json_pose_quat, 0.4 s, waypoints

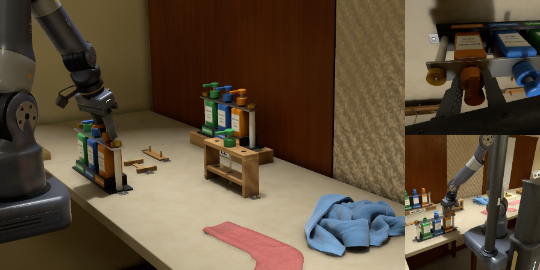R 361 184 147, 31 9 -95, -28 96 0, 31. Base. Camera -243 -1394 549, 48 85 -24, 87 -50 -3
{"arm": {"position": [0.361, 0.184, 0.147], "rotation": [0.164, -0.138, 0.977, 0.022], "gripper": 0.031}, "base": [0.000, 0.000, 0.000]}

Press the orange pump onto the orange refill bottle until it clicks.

{"arm": {"position": [0.361, 0.184, 0.146], "rotation": [0.165, -0.137, 0.976, 0.023], "gripper": 0.000}}
